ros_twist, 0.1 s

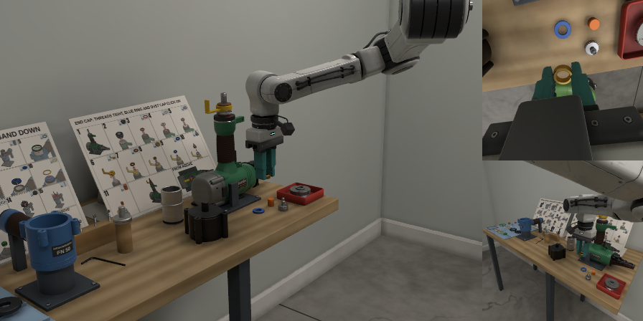R 757 70 117, 0 0 -100, 23 -97 0, 25. Camera -342 912 555, 79 -55 -28, -58 -81 -3

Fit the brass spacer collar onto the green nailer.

twist: {linear: {x: 0.070, y: 0.010, z: 0.214}, angular: {x: 0.00, y: 0.00, z: 0.00}}
gripper: {position: 0.000}
